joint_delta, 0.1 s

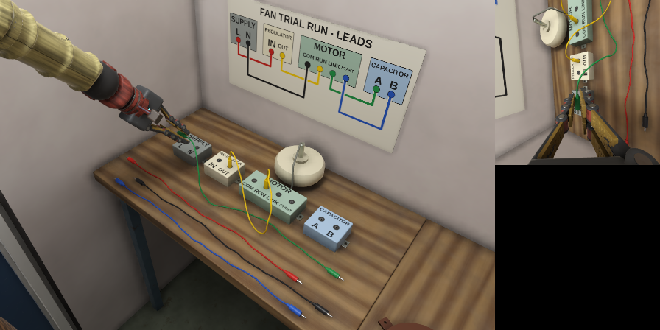R joints -31 11 65 59 -63 25 -9, 711 284 973, 62 -7 -78, -78 -10 -61, 10. Torso joints 293. Base. Camera 264 -442 1597, 52 54 -66, 73 -69 1

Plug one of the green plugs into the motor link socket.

R494426657415254589660490
